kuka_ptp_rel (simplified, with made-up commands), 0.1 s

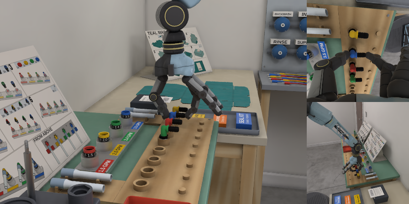R joints 48 49 28 104 -34 40 -159, 625 -297 55, -7 3 -100, -93 36 7, 44, tips 0 -35 175, 30 121 160, 0 32 178, -30 121 160. Torso joints 602. Camera 844 692 375, -14 -95 -28, -99 15 0

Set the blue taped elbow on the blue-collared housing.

PTP_REL {A1 0.15, A2 -0.32, A3 0.21, A4 0.06, A5 0.16, A6 0.28, A7 -0.12}
GRIP(27.9)
SET_thumb({thumb_x 0.0, thumb_y 0.4, thumb_z -1.2})
SET_index({index_x 0.0, index_y -4.6, index_z 3.0})
SET_ring({ring_x 0.0, ring_y -1.6, ring_z 1.5})
